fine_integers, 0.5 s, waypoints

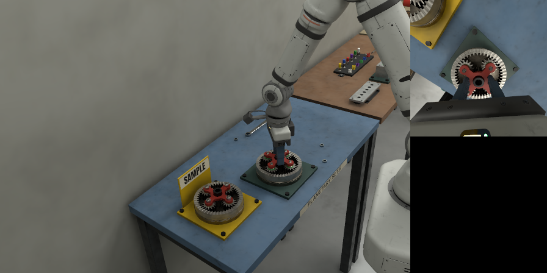R 456 -81 71, 0 0 -100, 51 -86 0, 42. Base. Camera 143 881 814, 42 -73 -54, -89 -44 -11
45641,-8138,7064,-30284,-8239,59,4211,0,0,0

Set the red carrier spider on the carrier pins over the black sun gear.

45651,-8157,6584,-30287,-8237,51,5713,-3,0,-3
